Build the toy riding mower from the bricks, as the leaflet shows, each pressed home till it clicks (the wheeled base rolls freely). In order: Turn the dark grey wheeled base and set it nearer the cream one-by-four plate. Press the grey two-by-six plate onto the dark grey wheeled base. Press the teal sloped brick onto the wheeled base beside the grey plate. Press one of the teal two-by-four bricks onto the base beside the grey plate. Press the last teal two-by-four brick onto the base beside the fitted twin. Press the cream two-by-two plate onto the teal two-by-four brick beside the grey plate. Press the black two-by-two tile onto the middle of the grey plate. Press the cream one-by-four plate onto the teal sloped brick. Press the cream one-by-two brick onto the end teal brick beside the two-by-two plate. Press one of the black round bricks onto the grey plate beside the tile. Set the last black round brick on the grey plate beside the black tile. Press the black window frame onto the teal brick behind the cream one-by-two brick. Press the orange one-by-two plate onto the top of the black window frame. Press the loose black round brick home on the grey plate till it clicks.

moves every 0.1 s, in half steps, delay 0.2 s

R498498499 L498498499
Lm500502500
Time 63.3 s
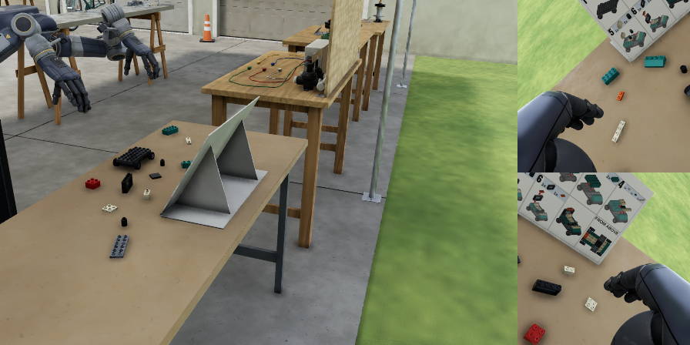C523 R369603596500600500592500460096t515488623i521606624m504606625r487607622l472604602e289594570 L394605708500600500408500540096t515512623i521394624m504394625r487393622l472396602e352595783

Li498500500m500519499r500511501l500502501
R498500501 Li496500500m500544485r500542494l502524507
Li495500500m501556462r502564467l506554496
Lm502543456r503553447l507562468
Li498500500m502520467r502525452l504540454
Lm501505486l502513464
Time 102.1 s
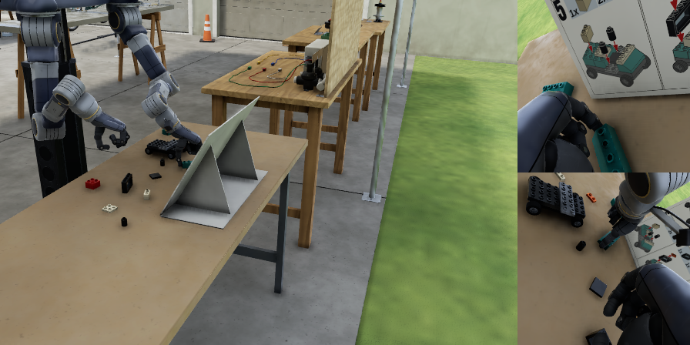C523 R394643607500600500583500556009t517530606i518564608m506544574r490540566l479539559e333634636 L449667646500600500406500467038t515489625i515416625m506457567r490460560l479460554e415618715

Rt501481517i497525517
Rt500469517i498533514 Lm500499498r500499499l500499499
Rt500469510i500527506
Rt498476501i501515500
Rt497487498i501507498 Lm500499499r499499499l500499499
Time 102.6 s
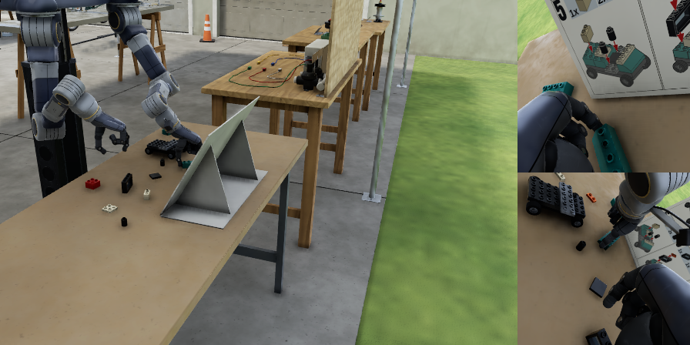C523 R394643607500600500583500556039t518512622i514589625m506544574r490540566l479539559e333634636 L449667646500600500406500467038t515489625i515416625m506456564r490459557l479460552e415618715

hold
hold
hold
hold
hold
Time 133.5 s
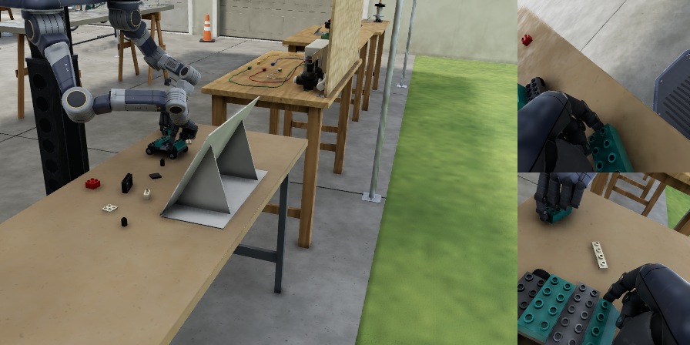C523 R434659670476596510538500592046t515504624i515587625m506543574r490540566l478539559e365612623 L417667731500600500554500584043t515494624i515415625m506456574r490460566l478461559e389610813

Rt500504500i500501500 Lt501487500i501512500m500500497r500500498l500500498
Rt500503500i500496500 Lt501479499i502520498r500500497l501500497
Rt501511500i501488499m500500498r500501498l501501498 Lt501477498i502522497m500500497
Rt501519499i502479498m500500497r500500497 Lt501477497i502523496m500500497r500500497l501499497
Rt501522498i502478497m500500497l501501497 Lm500500497r500500497
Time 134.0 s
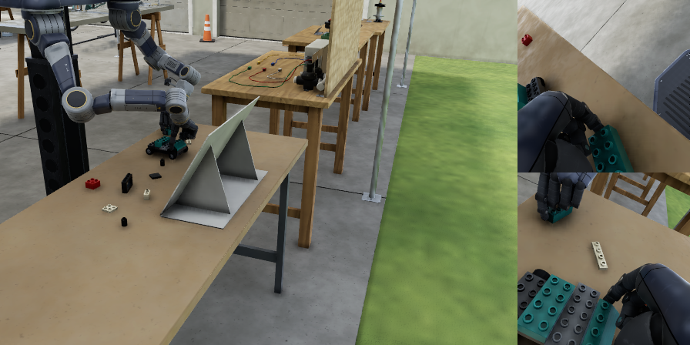C523 R434659670476596510538500592041t515508624i515584625m506543574r490540566l478539559e365612623 L417667731500600500554500584040t515492625i515419625m506456572r490460564l478461558e389610813

Rt501523497i502477496m500500497r500500497 Lm500500497l500500498
Rm500500497r500500497l500500498 Lm500500497r500500497l500500498
Rm500500497l500500498
Rm500500497r500500497l500500498 Lm500500497r500499497l500499498
hold
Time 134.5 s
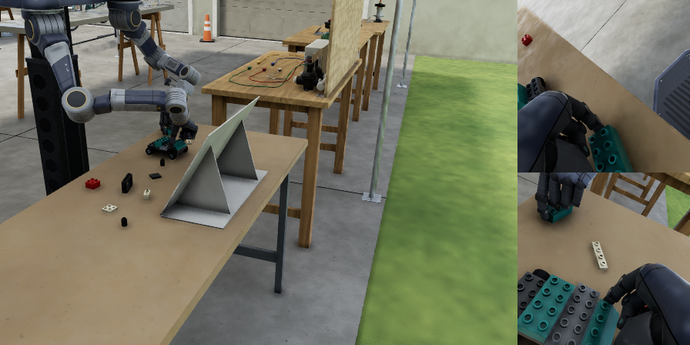C523 R434659670476596510538500592039t515509624i515581625m506544570r490540562l479540556e365612623 L417667731500600500554500584039t515491624i515419625m506456568r490460560l479460554e389610813

Rm500500497r500501497l500501498 L498496499m500500497l500499498
L497476495
Rm500500497r500501498l500501498 L497456482502498501500t502477497m500499498r500499499l500499499
L493450448502494501500
L489452413500492500500e557512457
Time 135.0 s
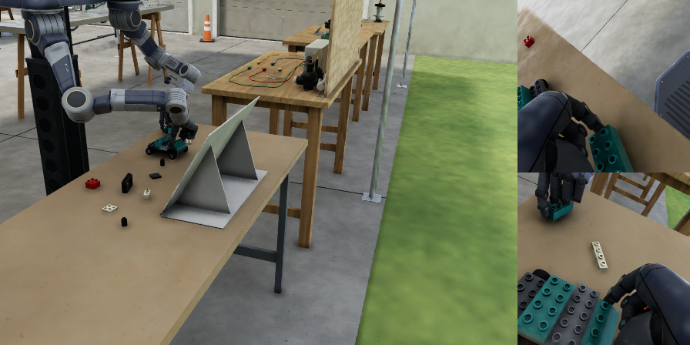C523 R434659670476596510538500592039t515509624i515581625m506544565r490541558l479541553e365612623 L417663731500600500554500584039t515491624i515419625m506456564r490459557l478459551e390610813

Rm500501499r499501499l500501499 L486458393500490500500r499499499
L486464387501488498500
L485466385499486498500
Rr500502499 L485468385498486499500
L486474387498486499500
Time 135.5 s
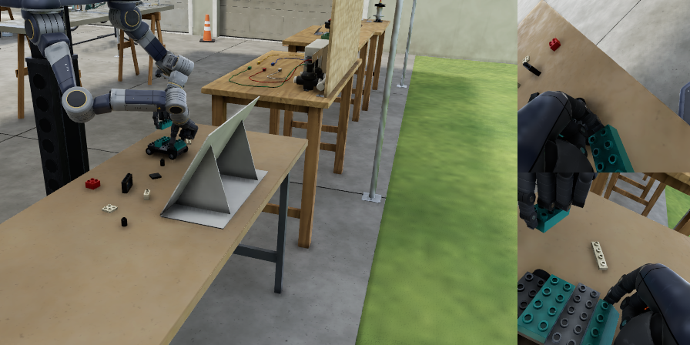C523 R434659670476596510538500592039t515509624i515581625m506544563r490542556l478542551e365612623 L414652705500600501547499588039t515491624i515419625m506455563r490458556l478458551e404613801

L488484394498488499500e554496412
L491508426
L495528461498496499500
L498524485
hold
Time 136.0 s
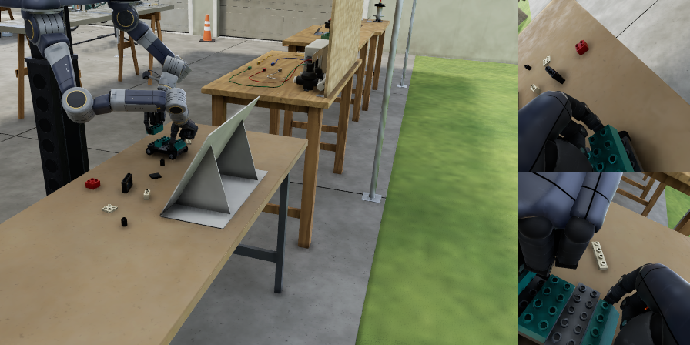C523 R434659670476596511538500592039t515509624i515581625m506545563r490543556l478542551e365612623 L412649680500600501538500592039t515491624i515419625m506455563r490458556l478458551e418614778

hold
L499500502
L499502502
L500506500499502498500
L502512501
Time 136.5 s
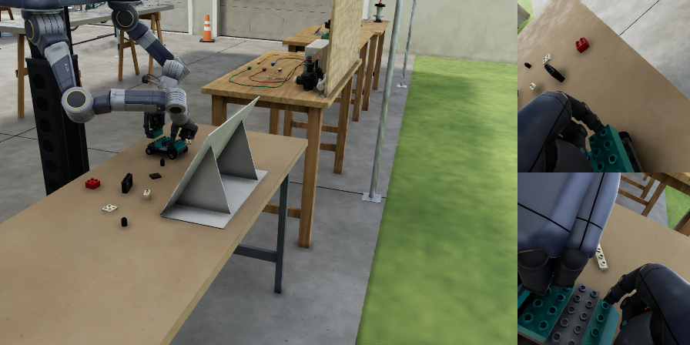C523 R434659670476596510538500592039t515509624i515581625m506545563r490543556l478542551e365612623 L412651679500600500538500593039t515491624i515419625m506455563r490458556l478458551e417616777

L500514500
L499512502500502500500
L500508500
L500504500
L500506500
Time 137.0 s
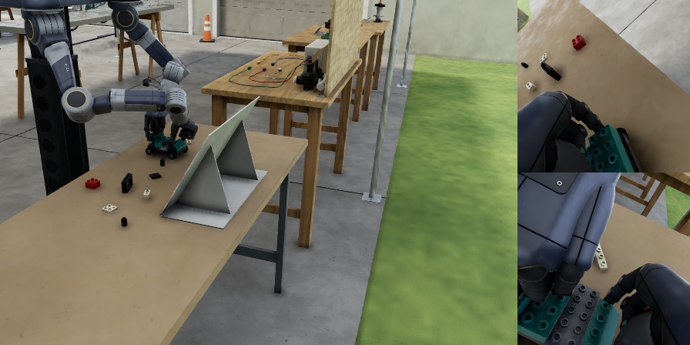C523 R434659670476596510538500592039t515509624i515581625m506545563r490543556l478542551e365612623 L412655679501600499539500592039t515491624i515419625m506455563r490458556l478458551e416616777

L500510500
L498510501
L498510501
L499510502
L500510500
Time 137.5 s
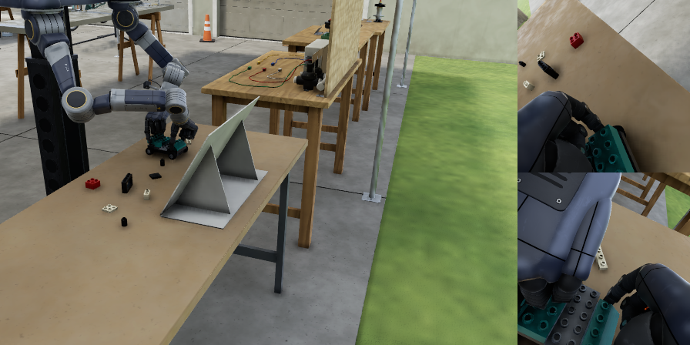C523 R434659670476596510538500592039t515509624i515581625m506545563r490543556l478542551e365612623 L412657679501600499539500592039t515491624i515419625m506455563r490458556l478458551e416617777

hold
hold
L499506502
Lt502475497i502524496r500499500
Lt504462492i504537490
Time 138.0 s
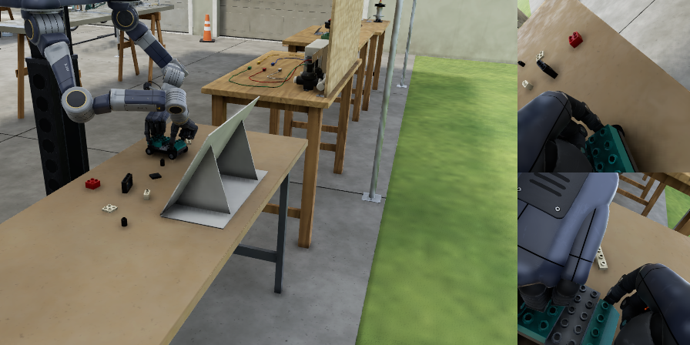C523 R434659670476596510538500592039t515509624i515581625m506545563r490543556l478542551e365612623 L412658678501600499539501592040t515492624i515419625m506455563r490458556l478458551e415617777

L499508502t504456489i505541487
L500512500t504455488i505543486
L498516501i501543485
Rt498524498i502480497 L495520503
L499522502
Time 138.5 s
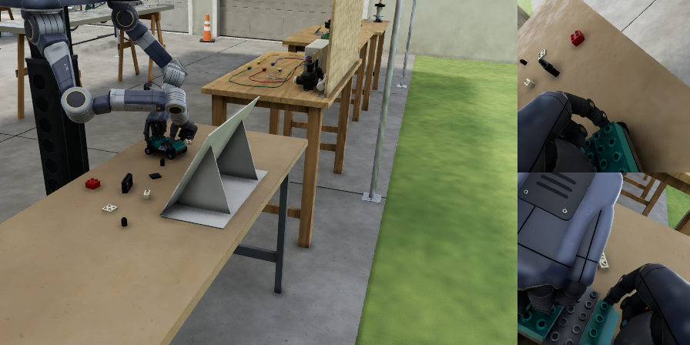C523 R434659670476596510538500592040t516507624i515580625m506545563r490543556l478542551e364612623 L413658678501600499538501592039t517491624i520420625m506455563r490457556l478458551e415617777

L499526502
L499528502
L499528502
hold
hold
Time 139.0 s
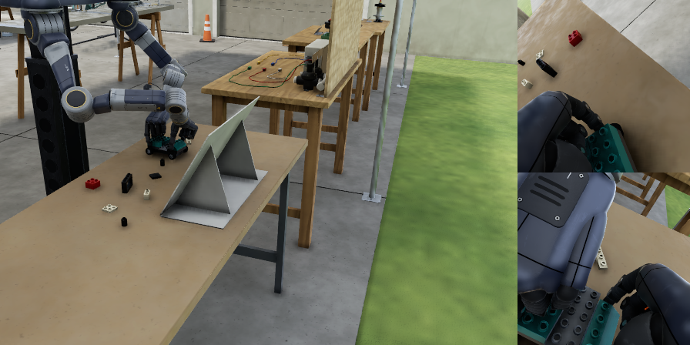C523 R434659670476596510538500592039t515508624i515581625m506545563r490543556l478542551e365612623 L412660678501600499539501592039t516491624i517420625m506455563r490457556l478458551e414618777

Rt500514499i501487499 L499512502t501471496i501527495
Rt500502500i500498500 L499502502501500498500t500495500i500505500
R498498499t500499500i500501500 L499500502t500501500i500499500
R498496501t500497500i500502500 L499496502t501502500i501498500
Rt500496500i500503500 L498476501t501503500i501497500
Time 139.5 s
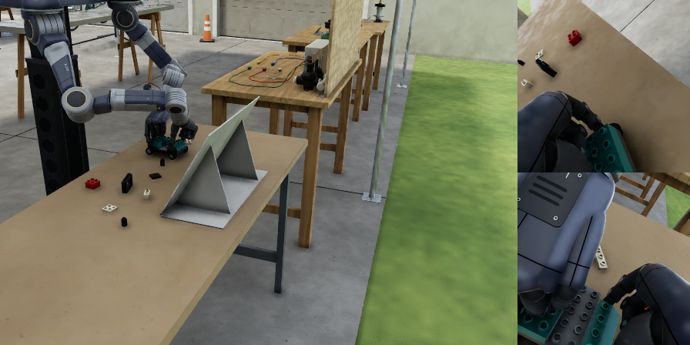C523 R434659670476596510538500592041t515507624i515582625m506545563r490543556l478542551e365612623 L412660678501600499539501592041t515493624i516419625m506455563r490457556l478458551e414618777

Rt500494500i500508500m500500502r500499501l500499501 L499450502500498500500t500505500i500495500m500500502r500501501l500501501
Rt500494500i500509500m500499506r500499502l500500503 L511426514500482500500t499506500i499491500m500501506r500500503l500500503e518482510
Rt500498500m500498507r500498506l500499504 L525416528500464500500t499503500i498494500m500502507r500501504l500501504e509484526
Rm500499507r500499504l501498506 L546428547500450500500t499500500m500501507r500501503l501503504
Rm500500505r500498506 L560452564500442500500t500498500m500500506r500503504l501502505
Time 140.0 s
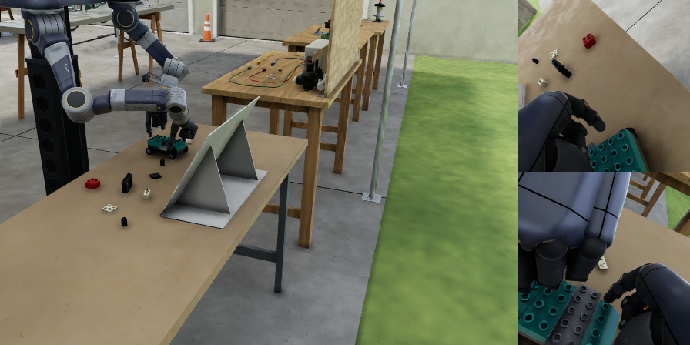C523 R434658670476596510538500592052t514500624i515591625m506544567r490542557l478542553e365612623 L414648680502600499530501595051t515499624i516411625m506456566r490458558l478459553e417616778

Rm500501504r500499505l500499502 L567474570501438502500t500498500r500502504
R498496501l500500502 L567488568501436502500l501500503
R498482499e503490490 L568496566502436501500m500500501r500500502
R498464499r500500501 L567500568502438501500r500500502
R498458499 L570502571500442500500r500500502l500500501e458512523
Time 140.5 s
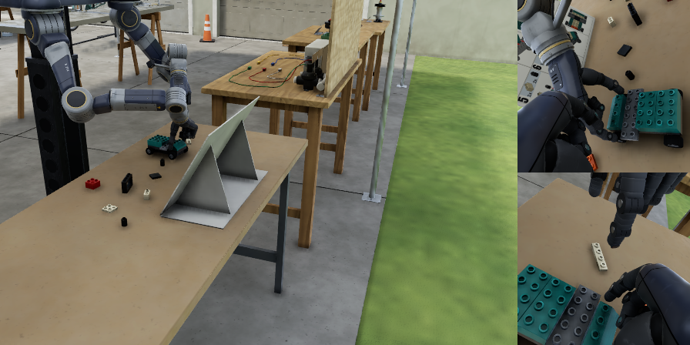C523 R434658670476596510538500592052t514501624i515592625m506544574r490540565l478540558e365612623 L431638697501600499474501597050t515498624i515409625m506456574r490460564l479461559e407618790

R498460499l501499501 L569506571501446498500e463508518
R498476501 L554518556502458499500
R498492501 L535528538502474501500
L516520517500488500500
hold
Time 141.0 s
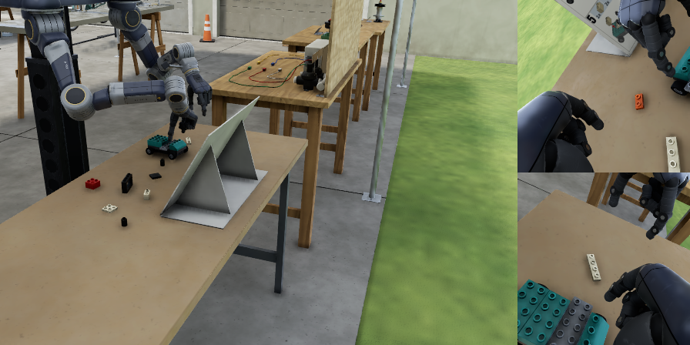C523 R434649670476597510538500592052t514501624i515592625m506544574r490540566l479539560e365609621 L448641715500600500433500574050t515498624i515409625m506457574r490460566l479461560e395622795

L498500499
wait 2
Rt500499500i500502500
Rt500495500i500506500
Rt501490499i501510499
Rt501488499i501511499
hold
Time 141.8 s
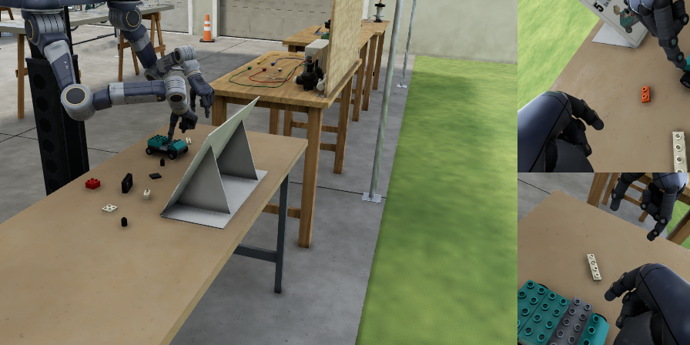C523 R434649670476596510538500592054t514500624i515595625m506544574r490540566l479539560e366609621 L450643716500600500431500572050t515498624i515409625m506457574r490460566l479461560e393623795

Ri500503499
hold
hold
hold
hold
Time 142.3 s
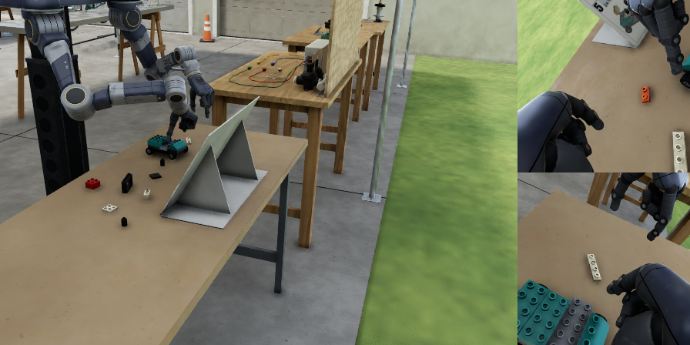C523 R434649670476596510538500592070t515488623i515603625m506544574r490540566l479539560e366609621 L450643716500600500431500572050t515498624i515409625m506457574r490460566l479461560e393623795

Lt500502501i500496501
Lt500507500i500491500
Lt500512499i500488499
Lt500512498i500489498
hold
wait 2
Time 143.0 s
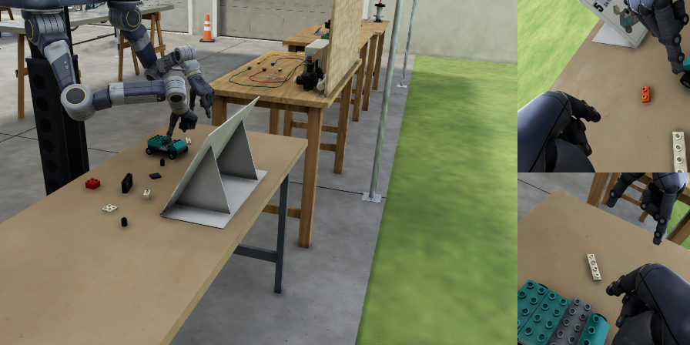C523 R434649670476596510538500592070t515488623i515602625m506544574r490540566l479539560e366609621 L450643716500600500431500572069t515510623i515395624m506457574r490460566l479461560e393623795

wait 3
R488500469499508498500t500505501i500499500 Lt500496501i500502500
R478500435499518498500t500515501i500490500 Lt500485502i500510502
R466500406497528495500t500516499i500489500 Lt500483499i500512502
R461500388497536495500t500513496e413520476 Lt500486496i500516496
R457502380495544494500t500510490i500491489e409520483 Lt500489489i500513492
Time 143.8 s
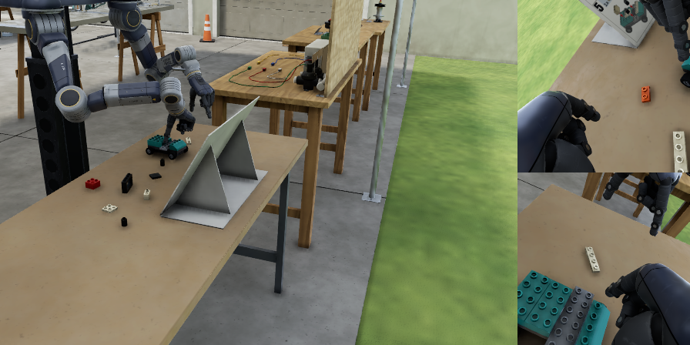C523 R432649663477597511544500590062t515493624i515598626m506544574r490540566l479539560e360611619 L450643716500600500431500572066t515508624i515398624m506457574r490460566l479461560e393623795

R457502379495548494500t500511484i500488482e409522496 Lt501489484i500512485
R457500379493554494500t501511486i501489483e417522506 Lt501490487i501511486
R457500379493558496500t499505495i500496496e425520515 Lt501488492i501510491
R457502380490558497500t500504498i500498501m500500499r500500499l500500499e434518520 Lt501490497i502510496
R459502381490560497500t500501499i500498499m500500501r500500501l500501500e446516521 Lt501494499i501506499
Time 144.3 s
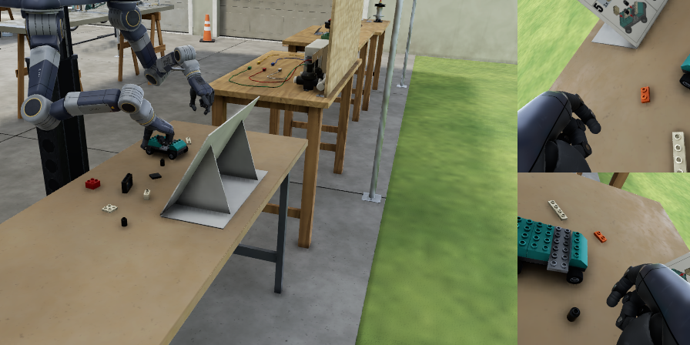C523 R422650631489598515577499564031t516515609i516578610m506544574r490540566l479539560e336617616 L450642716500600500431500572032t516485609i515421612m506457574r490460566l479461560e393623795

R459500381490562497500t500501499i500499498m499500500r499500500e454512522 Lt501499500i501505500
R459500381490560499500t500505499i501496498m500500498r500500498l500501498e465508519 Lt500501500i500504500
R459502381489558501500t500501499i500499499m500500501r500501500l500499500e474504511 Lt500501500
R459502381489558501500m500500501r500500501l500499500e480500502 Lt500497500
R459500381489554501500
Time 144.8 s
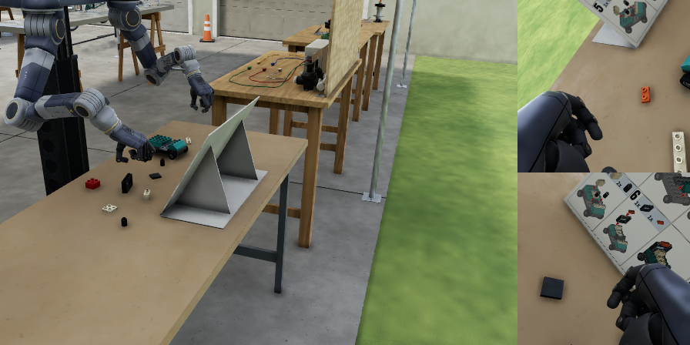C523 R411650598499599510599500512026t516518607i516576609m506544574r490540566l479540559e321621622 L450642716500600500431500572018t517477607i517431608m506457574r490460566l479461560e393622795

R460502382491550502500 Lt500496498i501505498m500500499r500500499l500500499
R462506382491544502500 Lt500498500i500501500m500500501r500500501l501500500
R464514391493536502500 Lt500496499i501504499m500500499r500500499l500500499
R474530425495524503500e503488484 Lt500500501i499498501m500500501r500500501l501500500
R486542462496514501500e501498496
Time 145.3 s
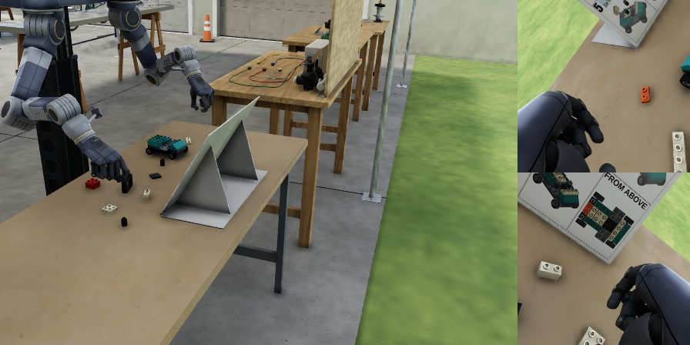C523 R401652565501600502593500463025t516519606i516575608m506544574r490540566l478539559e319620620 L450642716500600500431500572012t517473606i518435607m506457574r490460565l479461559e393623795

R495532488
Li500499500
hold
R501498502500500500500
R499498502
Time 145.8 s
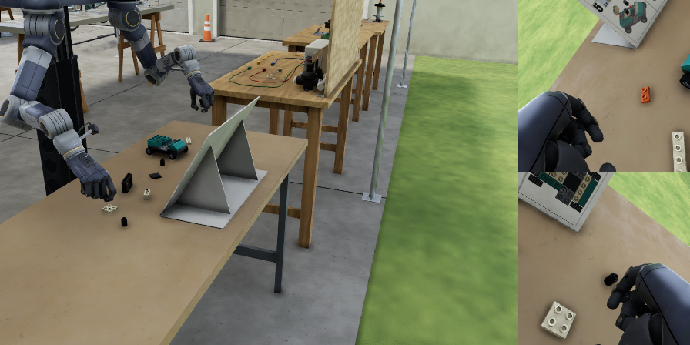C523 R397659553501600500587499452025t516519606i516575608m506544575r490540566l478539559e319619618 L450642716500600500431500572013t517473607i517433608m506457574r490460566l479461559e393623795

R501498504
R506506514
R515520525500498500500
R519536533499496502500
R517550532499496502500
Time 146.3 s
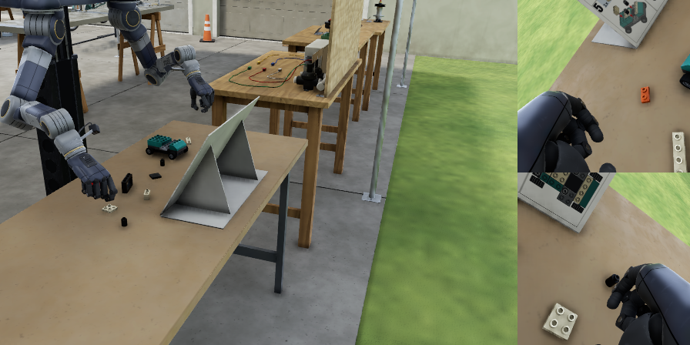C523 R398660554501600500587499452025t516519606i516575608m506544575r490540566l478539559e319619619 L450642716500600500431500572013t517473607i517433608m506457574r490460566l479461559e393623795

R510550522
R503542509
R499524502
hold
Rt501500500
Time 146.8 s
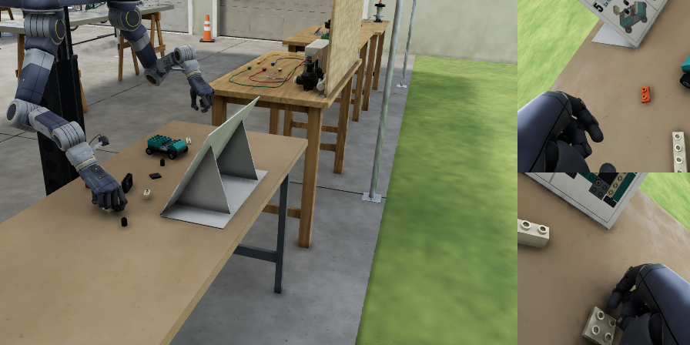C523 R402672560500600500589500453025t516519606i516574607m506544575r490540566l478539559e321623623 L450642716500600500431500572013t517473607i517433608m506457574r490460566l479461559e393623795

hold
Rt501504500i500497501
Ri500496501
hold
Rt500502500i500496501
Ri500496501
